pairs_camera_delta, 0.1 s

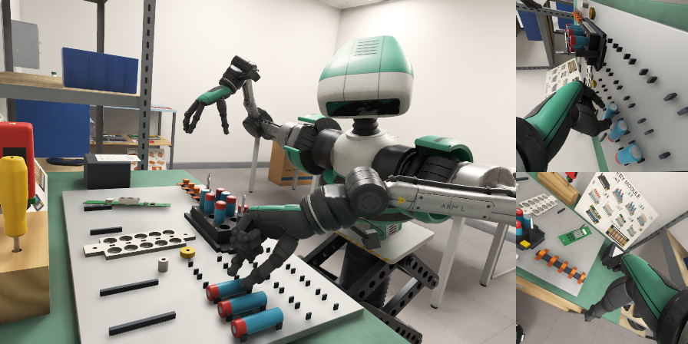R -146 -124 969, -12 96 23, -84 3 -54, 96, tips 15 -12 123, 21 106 124, 4 106 125, -13 107 122, -28 104 102. L -25 156 498, -64 74 -22, 53 22 -82, 12, tips 15 -28 124, 15 -66 126, 7 -43 74, -10 -40 66, -22 -40 59. Base. Camera 313, 13 -96 -24

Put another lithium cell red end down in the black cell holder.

R: position x=+0 y=+0 z=+0 thumb thumb_x=+0 thumb_y=+0 thumb_z=+0 | L: position x=-1 y=+9 z=+2 rotation rx=+0.1 ry=+0.1 rz=-0.2 grip=+1 thumb thumb_x=+0 thumb_y=+0 thumb_z=+0 index index_x=+0 index_y=+0 index_z=+0 middle middle_x=+0 middle_y=+0 middle_z=+0 little little_x=+1 little_y=+0 little_z=+0 | base forward=+0 left=+0 turn_left=+0.0
